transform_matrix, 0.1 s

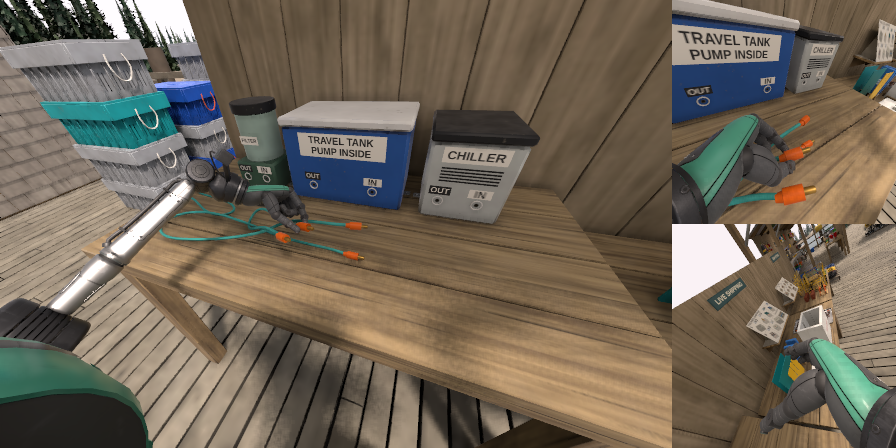R 330 -397 529, 92 -1 -39, -5 -100 -7, 96, tips 15 -12 123, 21 106 124, 4 106 125, -13 107 122, -28 104 102. L 502 264 106, -22 -68 -70, -95 30 1, 4, tips 16 -34 124, 16 -60 125, 6 -45 63, -10 -43 55, -22 -42 51. Base. Head 20 30. Camera 156 31 424, 72 30 -62, 34 -94 -6
right matrix: 0.389 -0.047 0.920 0.330 -0.085 -0.996 -0.015 -0.397 0.917 -0.073 -0.392 0.529; gripper: 0.096; thumb: 0.015 -0.012 0.123; index: 0.021 0.106 0.124; middle: 0.004 0.106 0.125; ring: -0.013 0.107 0.122; little: -0.028 0.104 0.102
left matrix: -0.203 -0.954 -0.221 0.502 -0.672 0.300 -0.677 0.264 0.712 0.011 -0.702 0.106; gripper: 0.004; thumb: 0.016 -0.034 0.124; index: 0.016 -0.060 0.125; middle: 0.006 -0.045 0.063; ring: -0.010 -0.043 0.055; little: -0.022 -0.042 0.051
base: 0.000 0.000 0.000
head: 0.351 0.519

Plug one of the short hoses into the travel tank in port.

right matrix: 0.389 -0.046 0.920 0.330 -0.085 -0.996 -0.014 -0.397 0.917 -0.073 -0.391 0.529
left matrix: -0.084 -0.992 -0.090 0.526 -0.702 0.122 -0.702 0.243 0.708 0.004 -0.706 0.114; gripper: 0.000; thumb: 0.021 -0.072 0.104; index: 0.023 -0.024 0.105; ring: -0.010 -0.043 0.056
base: 0.000 0.000 0.001
